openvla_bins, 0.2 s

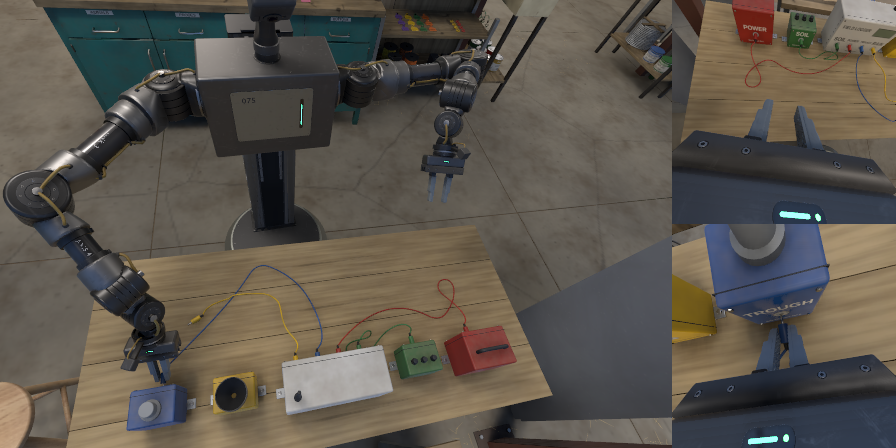R -442 384 840, -1 90 43, -98 9 -20, 12. L 300 -78 977, -9 97 23, -99 -7 -10, 31. Camera 1020, 12 -52 -85

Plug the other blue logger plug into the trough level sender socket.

128 127 128 128 128 128 1 128 128 128 128 128 128 72
